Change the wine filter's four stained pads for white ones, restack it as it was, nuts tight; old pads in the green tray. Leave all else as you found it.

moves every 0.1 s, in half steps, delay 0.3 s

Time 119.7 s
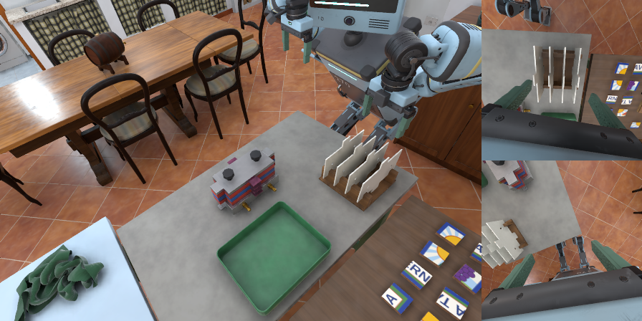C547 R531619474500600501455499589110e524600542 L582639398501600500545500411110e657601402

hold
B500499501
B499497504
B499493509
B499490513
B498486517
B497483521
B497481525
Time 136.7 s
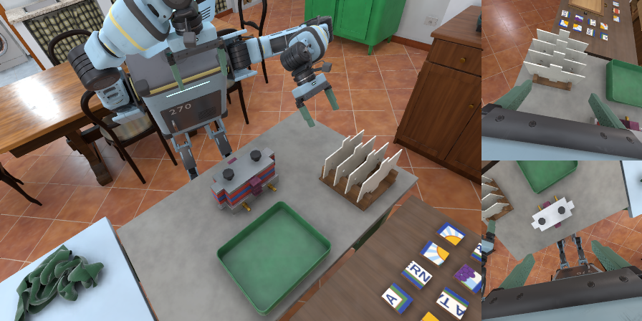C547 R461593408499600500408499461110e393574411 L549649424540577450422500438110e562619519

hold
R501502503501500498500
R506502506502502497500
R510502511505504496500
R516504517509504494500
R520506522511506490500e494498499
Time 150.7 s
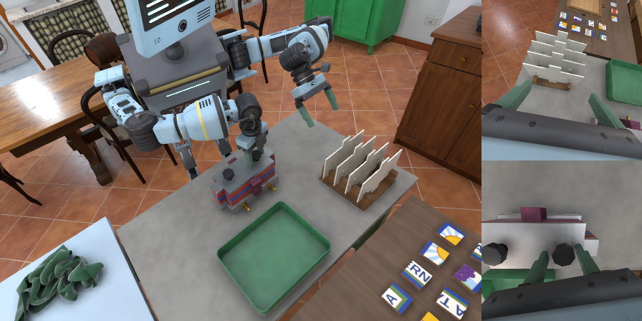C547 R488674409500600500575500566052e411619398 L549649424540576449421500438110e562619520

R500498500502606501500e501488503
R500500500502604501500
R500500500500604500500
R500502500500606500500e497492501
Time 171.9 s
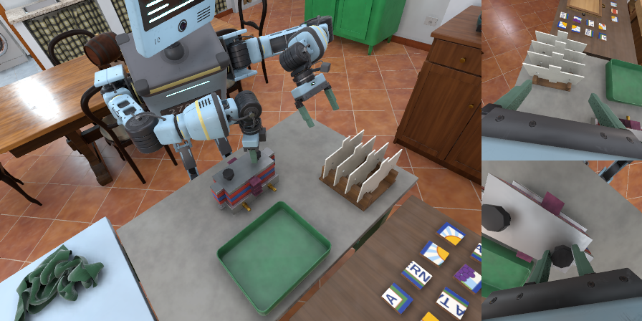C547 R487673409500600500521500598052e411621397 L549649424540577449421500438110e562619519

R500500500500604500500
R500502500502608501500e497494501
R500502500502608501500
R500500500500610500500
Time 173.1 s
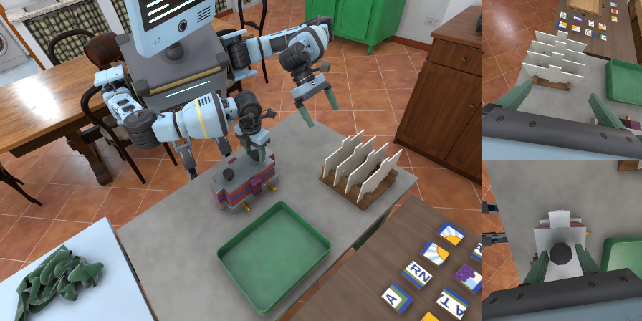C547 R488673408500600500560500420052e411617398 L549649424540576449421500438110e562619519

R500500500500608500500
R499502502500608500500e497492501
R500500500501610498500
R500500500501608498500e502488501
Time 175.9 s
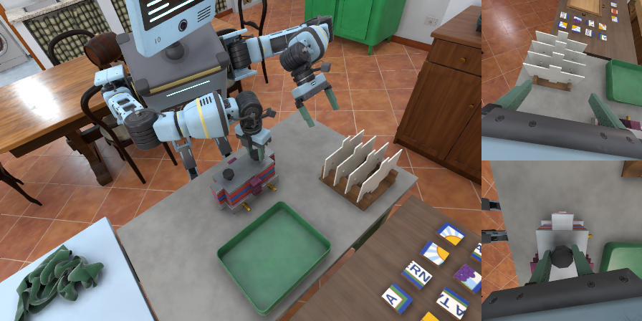C547 R488673410500600501589501455038e411619398 L549649424540577449421500438110e562619520

R497494489497390498500e495500497
R499492490498390496500e493500496
R498496492498392499500
R500498493498398499500
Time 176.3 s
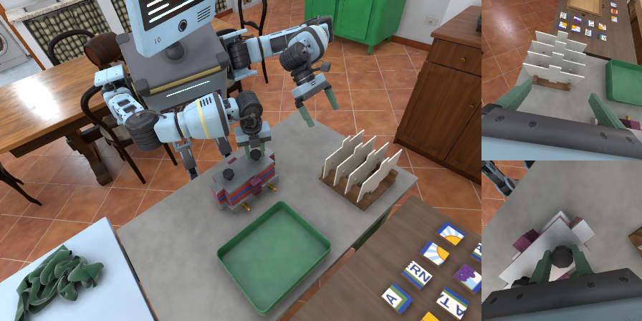C547 R488673410499600501594500535038e411620398 L549649424540576449421500438110e562619519

R500500493498408499500
R500500493498428499500
R501500494497448501500e497496501
R500500496497470501500
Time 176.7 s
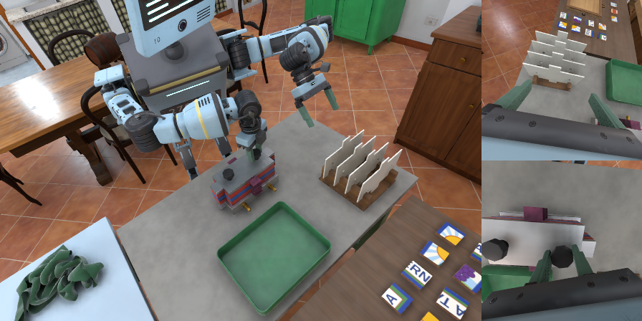C547 R488672409500600501542499591038e411622397 L549649424540577449421500438110e562619519

hold
hold
hold
R500496496498500499507
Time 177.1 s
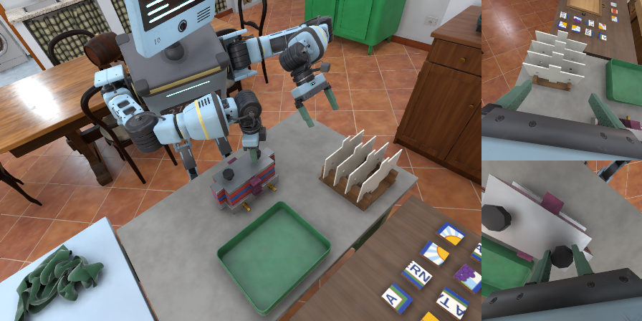C547 R488672409500600500511500599038e411621397 L549649424540576449421500438110e562619519

R501492498
R501482498
R499472497500502500500
R495468490500510500500
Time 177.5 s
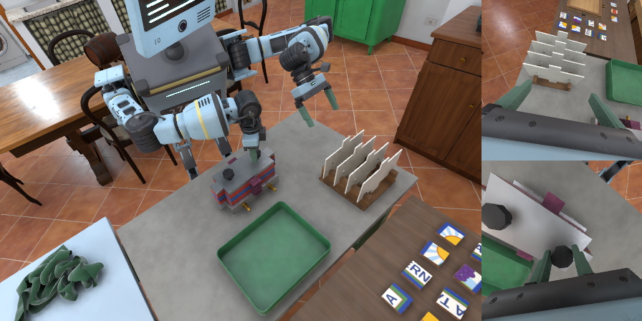C547 R488672409500600500511500599039e411621397 L549649424540576449421500438110e562619519

R490468478500524500500
R481478458500544500500
R475492442500562500500e470490484
R470498430502576501500e466490483
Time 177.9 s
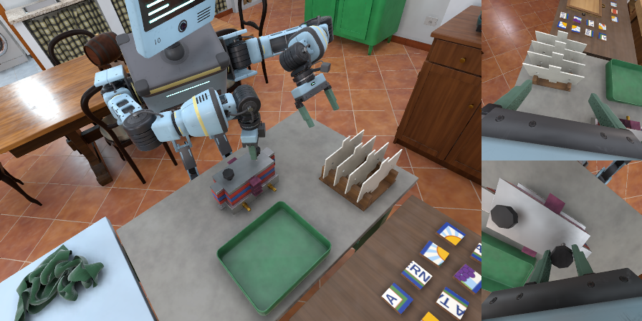C547 R487666407500600500517500599039e410618397 L549649424540577449421500438110e562619519

R466496422500584500500
R462500425500586500500
R458506427500586500500
R453510431500586500500
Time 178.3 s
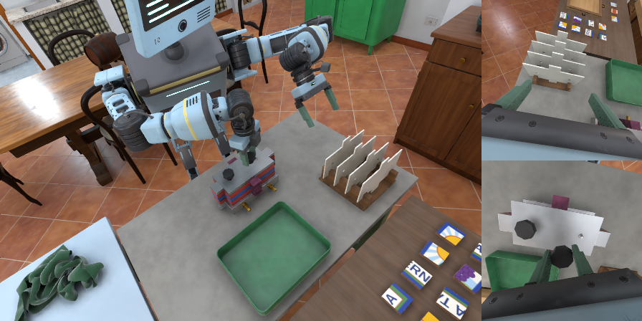C547 R481664394500600500562500578039e403616393 L549649424540576449421500438110e562619520

R450518436500586500500e456506480
R445526440500586500500e449506480
R439530446500586500500e444510480
R433538452500586500500e437516480
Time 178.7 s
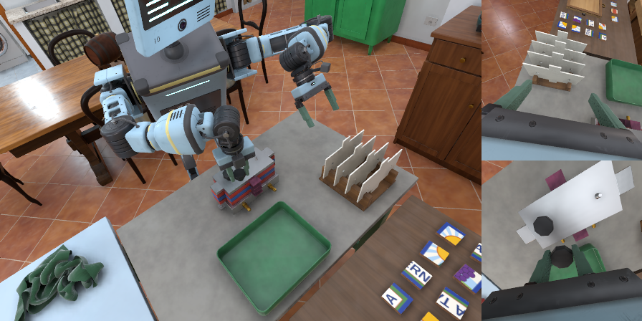C547 R472666378500600500597500524039e394618389 L549649424540577449421500438110e562619520

R430546454502586501500e438518483
R427548458502586501500
R428548460500582500500
R437550468500570500500
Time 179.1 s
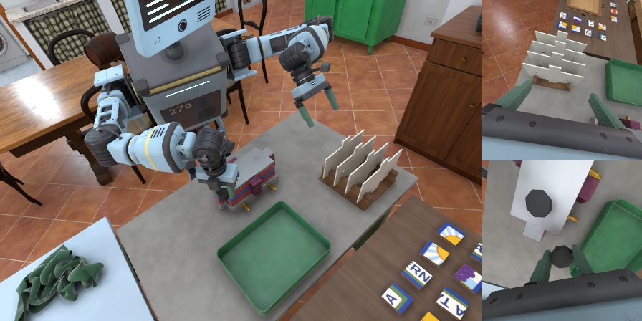C547 R458674366500600500592500460039e381621384 L549649424540577449421500438110e562619520

R450544474500556500500
R467548482500540500500
R479556489500526500500e485520498
R490550494500512500500
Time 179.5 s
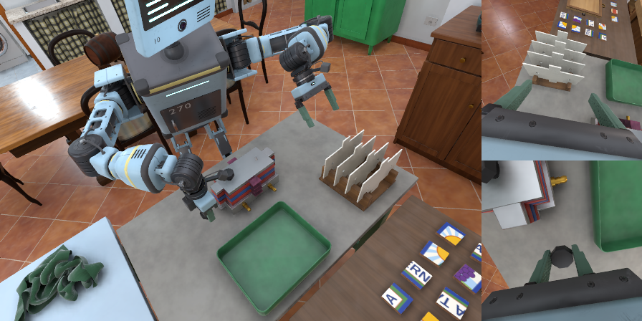C547 R444684358500600500555500417039e369626382 L549649424540577449421500438110e562619520

R498534499500504500500
R500516500
hold
hold
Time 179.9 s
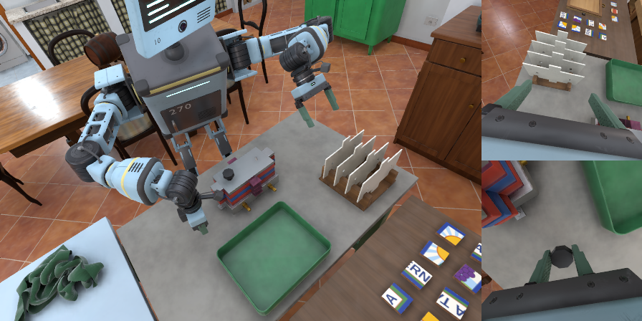C547 R440695356500600500540500409039e367631382 L549649424540576449421500438110e562619519

hold
R502510501
R502520501
R500528500
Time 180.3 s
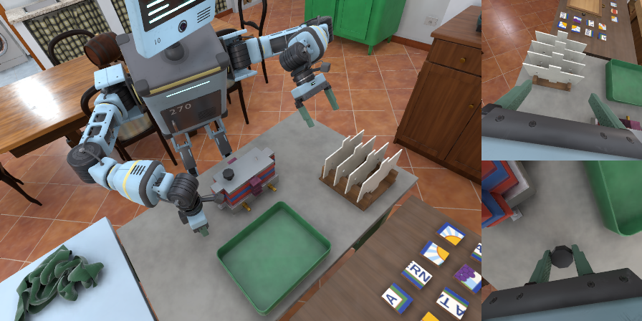C547 R440696356500600500540500408039e367631382 L549649424540576449421500438110e562619519

R500530500
R500524500
R500516500
hold
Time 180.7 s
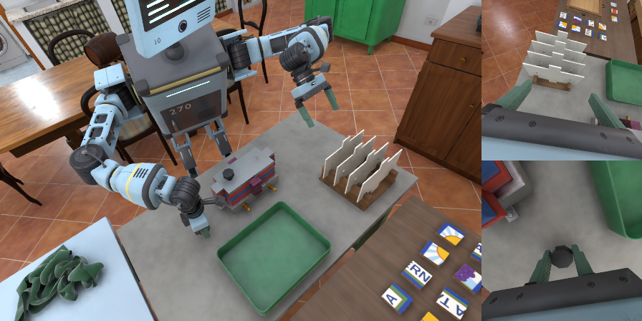C547 R440702356500600500540500408039e368634382 L549649424540577449421500438110e562619519

R500502500500500500513
hold
hold
hold
